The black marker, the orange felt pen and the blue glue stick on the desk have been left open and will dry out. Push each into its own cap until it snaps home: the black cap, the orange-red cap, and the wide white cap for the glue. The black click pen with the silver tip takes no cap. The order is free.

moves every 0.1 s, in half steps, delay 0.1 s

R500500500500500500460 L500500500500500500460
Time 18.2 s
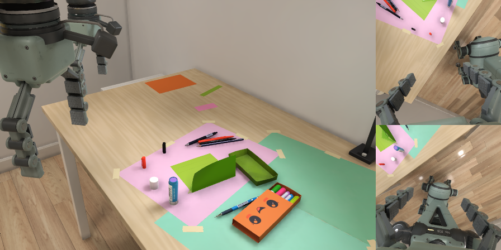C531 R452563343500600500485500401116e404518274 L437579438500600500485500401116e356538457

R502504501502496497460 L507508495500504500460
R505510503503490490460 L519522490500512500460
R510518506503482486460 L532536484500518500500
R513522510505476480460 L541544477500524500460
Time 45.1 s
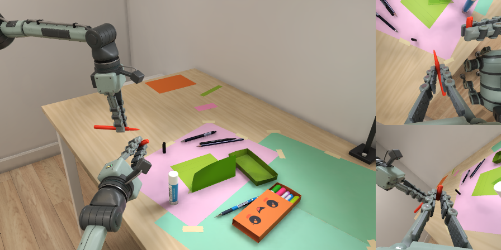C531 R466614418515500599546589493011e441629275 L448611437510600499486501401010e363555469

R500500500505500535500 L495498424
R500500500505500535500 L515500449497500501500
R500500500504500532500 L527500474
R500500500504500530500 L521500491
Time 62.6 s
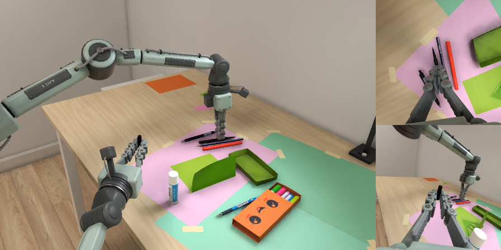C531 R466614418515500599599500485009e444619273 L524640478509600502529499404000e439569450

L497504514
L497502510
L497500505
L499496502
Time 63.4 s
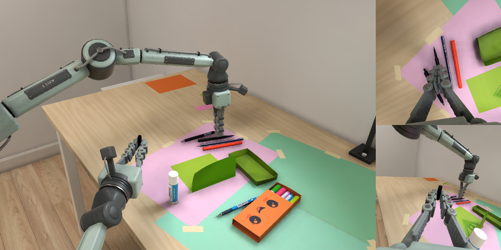C531 R466614418515500599599500485009e444619273 L524639479508600502529500404000e439568450

hold
hold
hold
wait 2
L498502503
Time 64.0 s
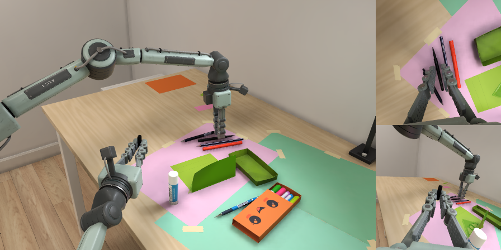C531 R466614418515500599599500485009e444619273 L524639479508600502529500404016e439568450

L497504505
L500510504
L500514500
L500514500
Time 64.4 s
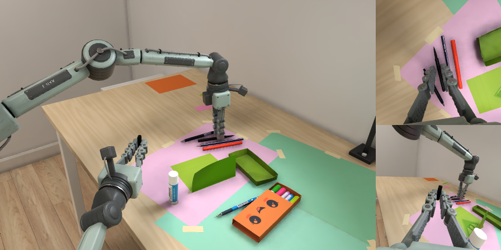C531 R466614418515500599599500485009e444619273 L523641480508600502529500404016e439569450

L499510502
L500506500
hold
hold
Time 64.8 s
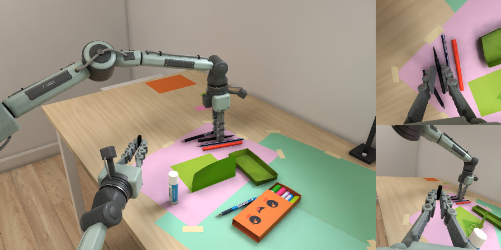C531 R466614418515500599599500485009e444619273 L523642480508600502529500404016e439570451

L500502500500500500484
hold
hold
hold
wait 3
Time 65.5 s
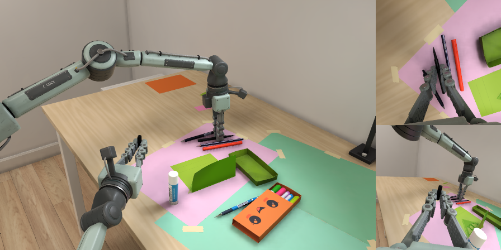C531 R466614418515500599599500485009e444619273 L523642480508600502529500404009e439570451

hold
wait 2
R500500500501500505500 L492464498e488472498
R500500500504500514500 L477430492e470450508
R498498499505500524500 L451422477500506500500
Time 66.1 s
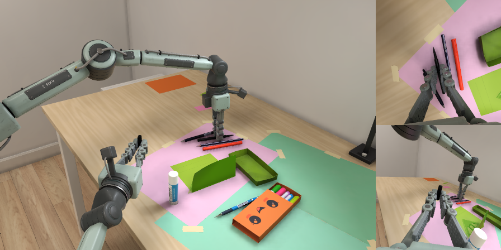C531 R466614418515500599599503485009e444620273 L522637479509600502529500404009e435564451

R498500499504500532500 L427444467500512500500
R500500500503500534500 L410462460499514502500
R500500500505500535500 L404472454499514502500
R500500500505500535500 L403476452499516502500e402490543
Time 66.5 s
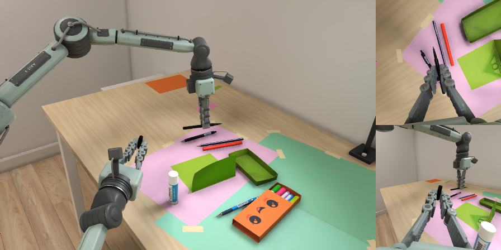C531 R466613418515500599595527485009e444621273 L506625472510599502521500402009e412555463

R500500500505500535500 L403478452498516503500e408498535
R500500500505500535500 L402476453500516504500
R500500500505500535500 L404476454500516504500
R500500500505500535500 L404478454500516504500e417504517
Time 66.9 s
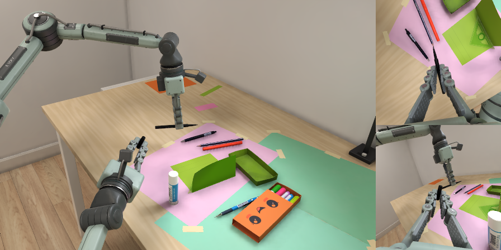C531 R466614418515500599584552487009e443622274 L485620461510599501509500400009e391556470

R501500498506500533500 L404478454498516503500e418492506
R500500500506500533500 L401476455498516503500e417484496
R500500500505500535500 L402474453500516504500
R500500500505500535500 L403476452501516503500
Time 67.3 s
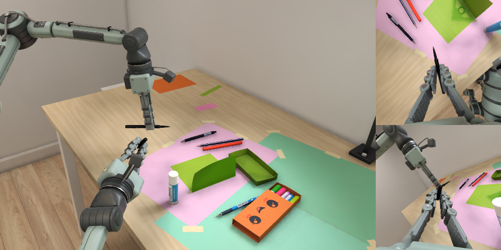C531 R466614418515500599567573490009e442625274 L464615451510599500496500400009e372554470

R500500500505500535500 L408476447499514502500
R500500500505500535500 L423480433498512503500
R500500500505500535500 L444486417500510504500
R503500499505500535500 L471494414e508482491
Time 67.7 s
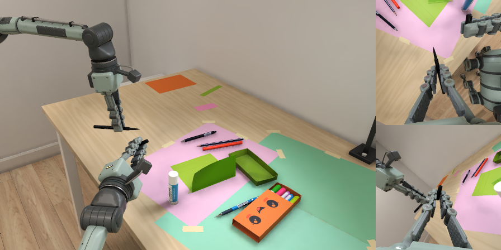C531 R466614418515500599545589493009e441629275 L446610437510600499486501401009e360552467

R502502501504502534500 L496498422e531478495
R500502500504502534500 L516500447e542484499
R500500500506500533500 L527500474e538490501
R500500500505500531500 L521500491
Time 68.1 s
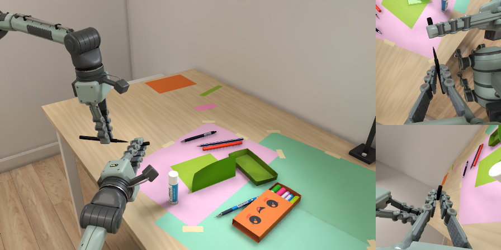C531 R466614418515501599520598496009e438636277 L445610424508600500485501401009e368548466

R500500500506500526500
R500500500502500520500
R500500500502500513500
R500500500501500507500
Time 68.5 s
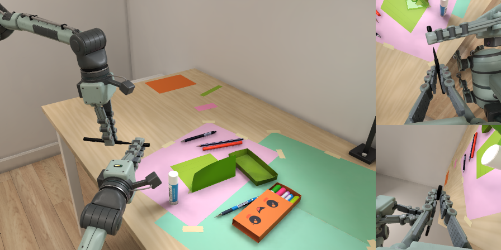C531 R466613418515500599502600500009e436639278 L447610423509600499485500401009e368548466

R500500500501500503500
hold
hold
L508500498
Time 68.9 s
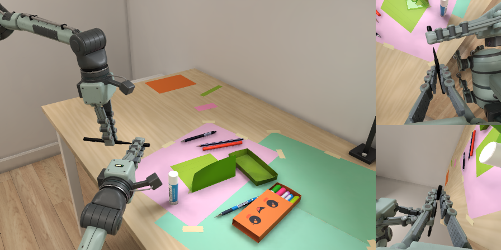C531 R466614418515500599500600500009e436639279 L447610423509600499485500401009e368548466

L517500494
L522500494
L521500496
L523500497498500499500
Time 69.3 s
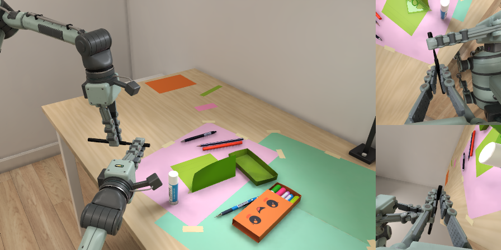C531 R466614418515500599500600500009e436639279 L451610422508600499485500401009e373546466

L527500497
L528500495
L528500495
L528500495
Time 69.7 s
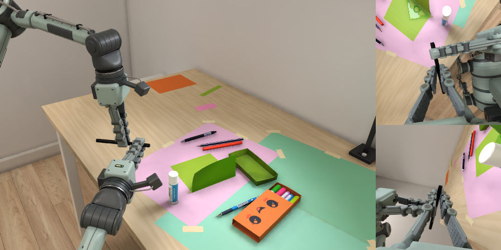C531 R467614417516500599500600500009e436639278 L457610421508600499485500401009e379545465

L530500496
L524500495
hold
hold
